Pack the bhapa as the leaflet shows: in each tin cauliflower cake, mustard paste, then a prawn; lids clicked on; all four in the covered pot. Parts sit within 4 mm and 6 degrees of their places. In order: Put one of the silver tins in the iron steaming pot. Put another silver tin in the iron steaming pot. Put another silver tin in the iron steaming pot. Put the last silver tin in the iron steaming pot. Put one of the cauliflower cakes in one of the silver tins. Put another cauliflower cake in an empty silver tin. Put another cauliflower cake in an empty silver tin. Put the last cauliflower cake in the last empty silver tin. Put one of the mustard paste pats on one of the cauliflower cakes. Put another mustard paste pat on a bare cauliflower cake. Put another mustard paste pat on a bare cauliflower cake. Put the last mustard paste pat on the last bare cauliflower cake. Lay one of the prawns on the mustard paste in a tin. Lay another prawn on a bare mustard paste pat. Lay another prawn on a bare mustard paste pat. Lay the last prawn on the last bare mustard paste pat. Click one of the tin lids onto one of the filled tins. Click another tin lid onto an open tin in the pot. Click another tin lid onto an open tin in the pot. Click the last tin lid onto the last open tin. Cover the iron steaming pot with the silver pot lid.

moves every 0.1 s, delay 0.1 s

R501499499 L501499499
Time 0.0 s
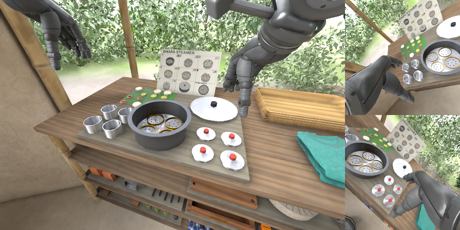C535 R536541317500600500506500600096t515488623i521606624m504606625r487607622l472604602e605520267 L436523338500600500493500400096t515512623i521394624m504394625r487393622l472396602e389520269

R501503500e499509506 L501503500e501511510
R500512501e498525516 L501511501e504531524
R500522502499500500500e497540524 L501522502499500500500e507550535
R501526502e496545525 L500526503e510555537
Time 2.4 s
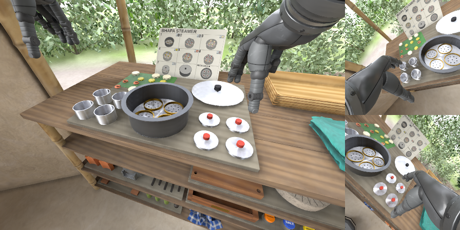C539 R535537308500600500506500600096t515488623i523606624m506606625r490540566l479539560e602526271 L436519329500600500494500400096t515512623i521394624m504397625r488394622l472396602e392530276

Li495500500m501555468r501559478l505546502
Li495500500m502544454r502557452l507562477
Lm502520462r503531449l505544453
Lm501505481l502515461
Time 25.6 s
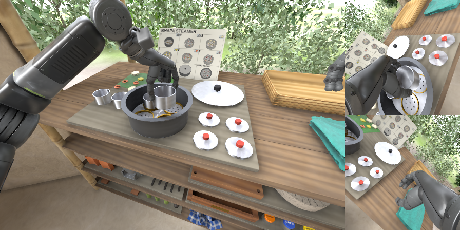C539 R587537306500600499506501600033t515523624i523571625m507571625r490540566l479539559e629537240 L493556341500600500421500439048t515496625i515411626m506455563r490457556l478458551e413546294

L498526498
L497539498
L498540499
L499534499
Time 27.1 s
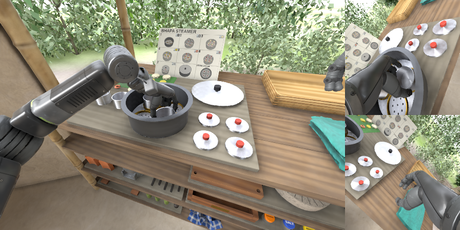C539 R587537306500600499506501600033t515523624i523571625m507571625r490540566l479539559e629537240 L492578340500600500421500439050t515497625i515409626m506455563r490457556l478458551e408559293

Lt500502500i500499500
Lt500502500i500499500
Lt500503500i500498500
Lt500506500i500494500m500501504r500501504l500501503
Lm500500506
Lm500500506r500502507l501502506
Lm500500506l500501503
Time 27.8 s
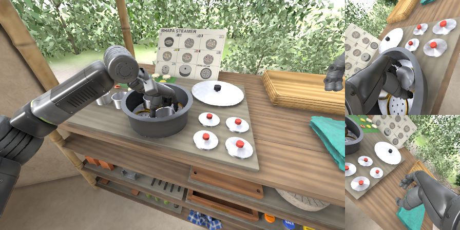C539 R587537306500600499506501600033t515523624i523571625m507571625r490540566l479539559e629537240 L492578340500600500421500439060t515504624i515402626m506455568r490458559l478459554e408559293

L499492499500499500500m500501505r500499503l500500503
L499479499500496500500r500500502l500500502e502486501
L497467500500493500500r500500502
L492462503501490500500m500500501
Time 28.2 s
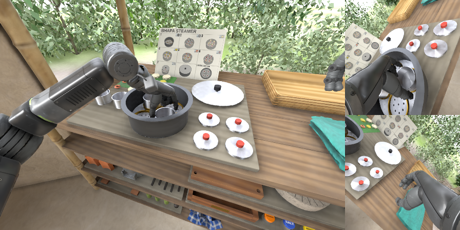C539 R587537306500600499506501600033t515523624i523571625m507571625r490540566l479539559e629537239 L492575340500600500422500438060t515505624i515402626m506456573r490459564l478460558e408557293

L482467509500487500500r500501501l501500501
L468478518500484500500r500501501
L457490524500483500500
L452497527500482500500l500501501
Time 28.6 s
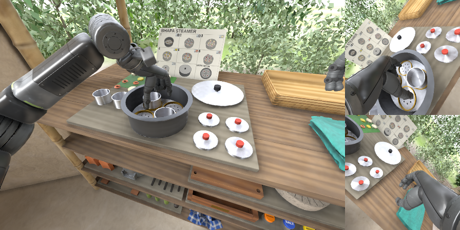C539 R586537306500600499506501600033t515523624i523571625m507571625r490540566l479539559e629537240 L486563344500600500433500425060t515505624i515402626m506456574r490460566l479460559e408550292

L451499527500482500500e484497491
L451499527500482500500
L452498527501483500500
L452498528501483501500
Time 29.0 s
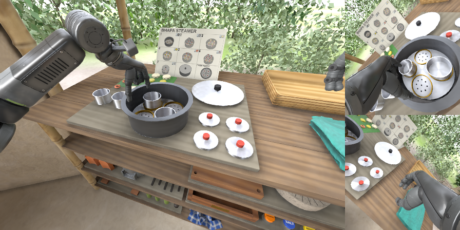C539 R587537306500600499506501600033t515523624i523571625m507571625r490540566l479539559e629537240 L465562357501600500456500410060t515505624i515402626m506456574r490460566l478461560e400549288

L452499528500483501500
L452500527500482500500
L452501527501482500500
L452503527501482501500e500495499
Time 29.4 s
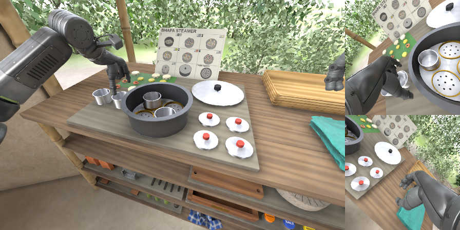C539 R587537306500600499506501600033t515523624i523571625m507571625r490540566l479539559e629537239 L448562367500600499476500403060t515505624i515402626m506456574r490460566l478461560e399548287

L453506527500483501500
L453509527500482500500
L455513526501482500500
L456514525501483501500
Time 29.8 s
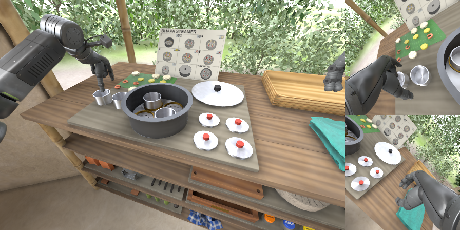C539 R587537306500600499506501600033t515523624i523571625m507571625r490540566l479539559e629538240 L427566379501600499504499400060t515505624i515402626m506456574r490460566l478461560e401548288

L464515520501486501500
L478517512501491501500
L491515505501495500500
hold
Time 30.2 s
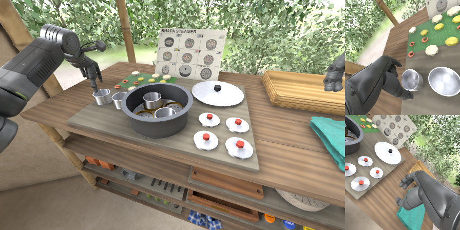C539 R587537306500600499506501600033t515523624i523571625m507571625r490540566l479539559e629537239 L415572386500600500520500402060t515505624i515402626m506456574r490460566l478461560e403549289

hold
L500499499
hold
hold
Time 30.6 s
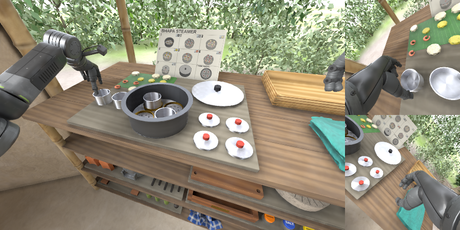C539 R587537306500600499506501600033t515523624i523571625m507571625r490540566l479539559e629537239 L414574387500600500521500402060t515505624i515402626m506456574r490460566l478461560e403550290

hold
hold
L502499498
hold
hold
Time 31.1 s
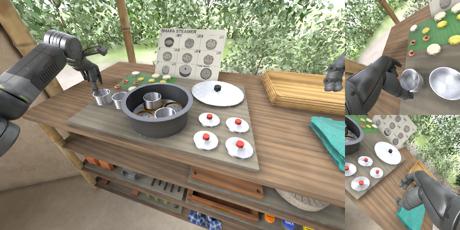C539 R587537306500600499506501600033t515523624i523571625m507571625r490540566l479539559e629537239 L415574387500600500521500402060t515505624i515402626m506456574r490460566l478461560e403550289

hold
L501509499
L502519498
L501522498
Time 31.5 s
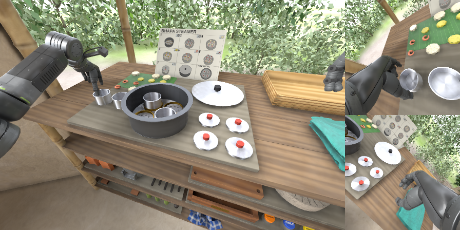C539 R587537306500600499506501600033t515523624i523571625m507571625r490540566l479539559e629538240 L416578387500600500521500402060t515505624i515402626m506456574r490460566l478461560e402552289

L500516499
L500508499500500500500
hold
L500499499
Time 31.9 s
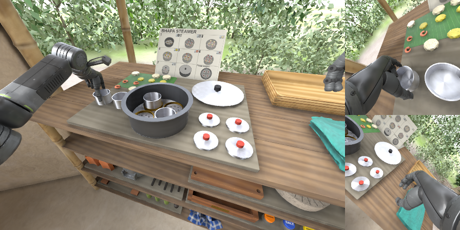C539 R587537306500600499506501600033t515523624i523571625m507571625r490540566l479539559e629538239 L416582387500600500521500402060t515505624i515402626m506456574r490460566l478461560e401555289

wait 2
Lt500495500i500504500
hold
Lt500496500i500503500
Lt500496500i500503500
Lt500496500i500504500
Lt500496500
Lt500499500i500503500
Lt500497500
Lt500491500i501508500m500500498r500499498l500499498
Lt500484500i501514500m500500497r500500497l501500497
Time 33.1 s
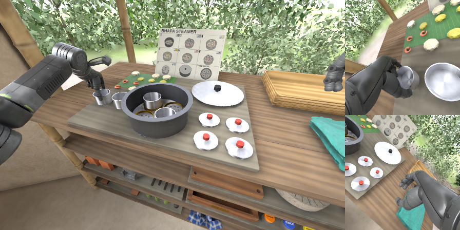C539 R587537306500600499506501600033t515523624i523571625m507571625r490540566l479539559e629537239 L416583387500600500521500402049t515497624i515410626m506456574r490460566l478461560e401555289

Lt500484500i501515500m500500497r500500497l501499497
Lt501482500i501517500m500500497r500500497l501499497
Lm500500497r500500497
Lt501483499m500500497r500500497l500500498
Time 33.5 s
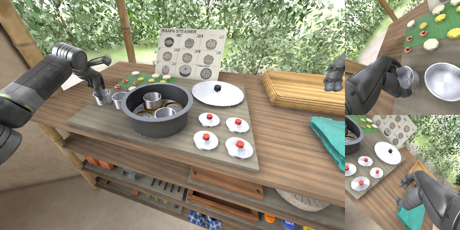C539 R587537306500600499506501600033t515523624i523571625m507571625r490540566l479539559e629537239 L416583387500600500521500402046t515495625i515411625m506456570r490460562l479460556e401555289

Lm500500497r500500497l500500498
L500497499e501495501
L500486499m500500497r500499497l500499498
L500473498
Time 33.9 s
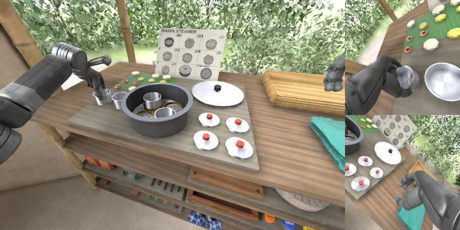C539 R587537306500600499506501600033t515523624i523571625m507571625r490540566l479539559e629537239 L416582387500600500521500402046t515495624i515411626m506456566r490460559l479460553e401553289

L504463496500499500500m500500497l500499498
L509460492m500499498r499499499
L521464484
L532469476500499500500
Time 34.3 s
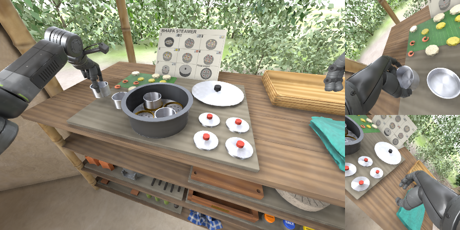C539 R587537306500600499506501600033t515523624i523571625m507571625r490540566l479539559e629537239 L417570386500600500522500403046t515495624i515411626m506456563r490459557l478459551e403548289

L538474471500498500500r500498499
L539476470500498500500e499489497
L541481469499498500500
L542485469499498500500
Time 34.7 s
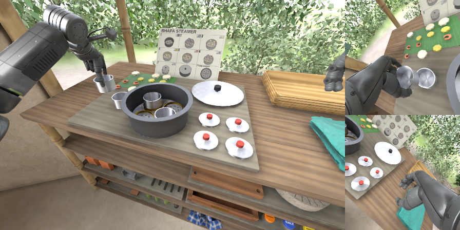C539 R587537306500600499506501600033t515523624i523571625m507571625r490540566l479539559e629537239 L433559374500600501524501403047t515495624i515411626m506455563r490457556l478458551e402543288

L544492468499498500500
L544496467500498500500
L544499467e510496505
L544499468499499499500e513495506
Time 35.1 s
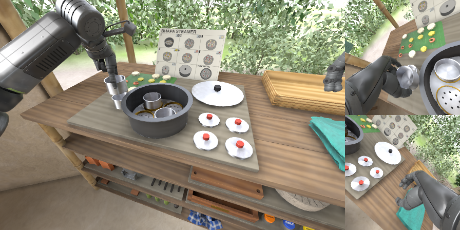C539 R587537306500600499506501600033t515523624i523571625m507571625r490540566l479539559e629538240 L450556362499600501527501404047t515495624i515411626m506455563r490457556l478458551e405542289

L541499469499498499500e516493507
L538499472e516491506
L528498478500499500500t502483500e511487502
L519498485e507485499
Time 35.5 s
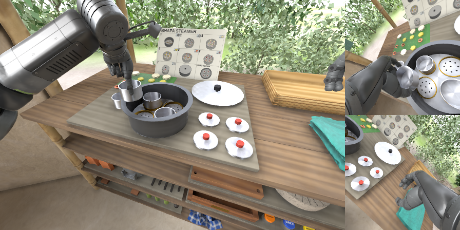C539 R587537306500600499506501600033t515523624i523571625m507571625r490540566l479539559e629537240 L465556351500600500529500404047t515495624i515411626m506455563r490457556l478458551e409539291

L509498492e504490499
Le502497500
hold
hold
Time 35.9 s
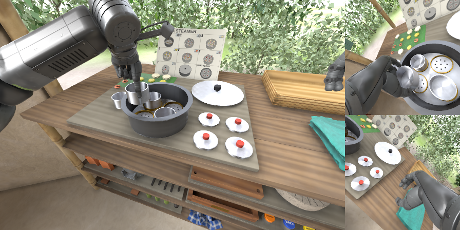C539 R587537306500600499506501600033t515523624i523571625m507571625r490540566l479539559e629537240 L470555347500600500529500404047t516495625i515411626m506455563r490457556l478458551e411535290

hold
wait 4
L498499499
hold
L498499499
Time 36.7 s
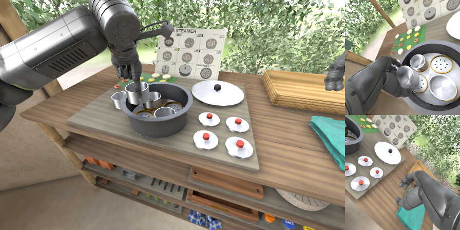C539 R587537306500600499506501600033t515523624i523571625m507571625r490540566l479539559e629537240 L470555348500600500529500404047t516495625i515411626m506455563r490457556l478458551e410535290

hold
hold
L500513499
L500527498
L500539498
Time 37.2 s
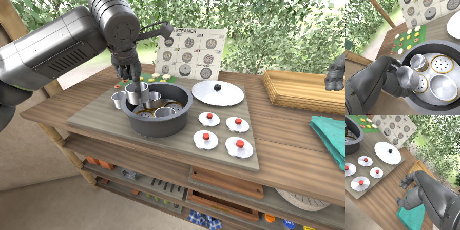C539 R587537306500600499506501600033t515523624i523571625m507571625r490540566l479539559e629537240 L470557348500600500529500404047t516495625i515411626m506455563r490457556l478458551e410536291

L499539499e493518501
L499534499
L499525499t500483499
L499517499
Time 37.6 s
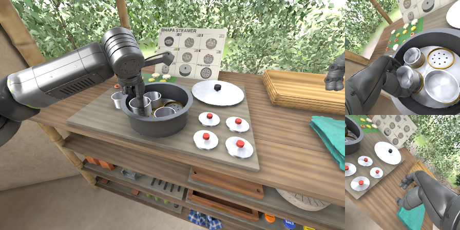C540 R587537306500600499506501600033t515523624i523571625m507571625r490540566l479539559e629537239 L470572347500600500529500404047t516495625i515411626m506455563r490457556l478458551e407543291

L499513499
L499506499
hold
hold
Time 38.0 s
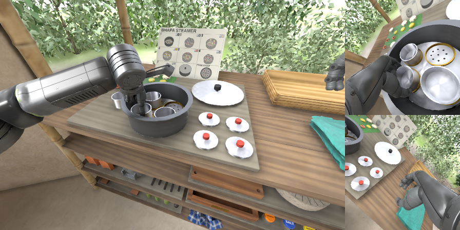C539 R587537306500600499506501600033t515523624i523571625m507571625r490540566l479539559e629537240 L470578347500600500529500404047t516495625i515410625m506455563r490457556l478458551e406546291

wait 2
L499500499t500492500i500509500
Lt499500500i500501500
Lt500501500i500499500
Lt500501500i500498500
L499499499t500502500i500498500
Lt500502500i500498500
Lt500507500i500494500m500501504r500502504l500500502
Lt500507500m500502507r500501503l500501503
Lm500502507r500502507l501502506
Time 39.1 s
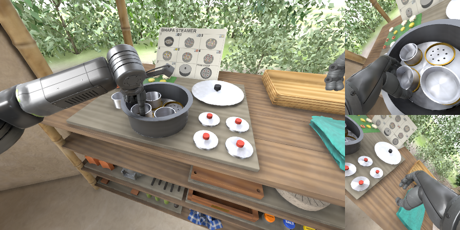C539 R587537306500600499506501600033t515523624i523571625m507571625r490540566l479539559e629537240 L470578347500600500529500404057t516502625i515403625m506456565r490458558l478459552e406547291

Lm500500506r500500504
L499492499m500499504r500500504l500500503
L499479499m500499503r500500502l500500502
L497467502r500500502
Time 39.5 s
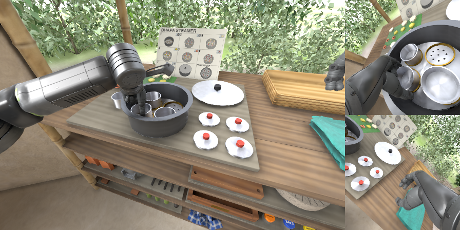C540 R587537306500600499506501600033t515523624i523571625m507571625r490540566l479539559e629537239 L470575347500600500529500404061t515505624i515402625m506456573r490459564l478460558e407545291

L493461506
L484467515r500501501l500500501e501485497
L472479527r500501501e497489496
L463491535
